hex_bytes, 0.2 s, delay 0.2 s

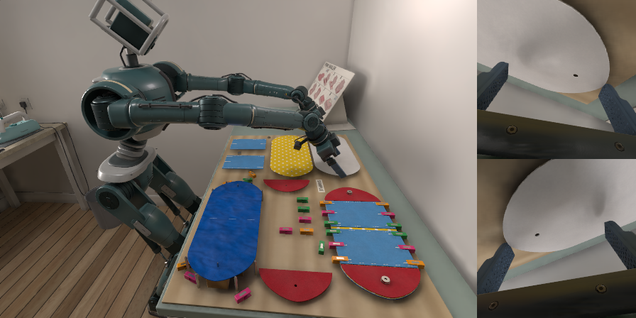R 321 454 818, 60 80 8, 14 -20 97, 110. L 356 453 1086, 55 80 -24, 13 20 97, 110. Base. Camera 494, -3 45 89, 100 7 0

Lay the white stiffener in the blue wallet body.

7EA7256757FD8138000008346AF6D980280B803000800800800
